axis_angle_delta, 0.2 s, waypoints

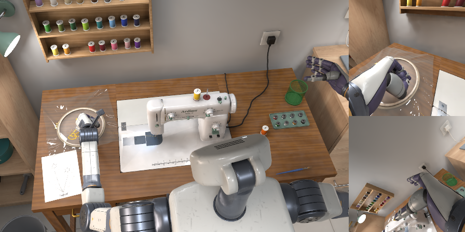R 515 -388 478, 44 89 -13, 87 -46 -18, 96, tips 15 -12 123, 21 106 124, 4 106 125, -13 107 122, -28 104 102. L 695 397 50, 49 -38 -79, -68 -73 -7, 0, tips 22 -44 80, 17 -48 124, 6 -43 74, -10 -40 67, -22 -38 60. Camera -271 192 1402, 57 -9 -82, -13 -99 1

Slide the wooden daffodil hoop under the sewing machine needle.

right position: 0.0 0.0 0.0
left position: 0.2 -0.4 -1.0; rotation: -0.63 -0.74 -0.23 0.2; thumb: 0.1 0.0 0.0; index: -0.1 -0.1 0.0; middle: 0.0 0.0 0.0; ring: 0.0 0.0 0.0; little: 0.0 0.0 0.0
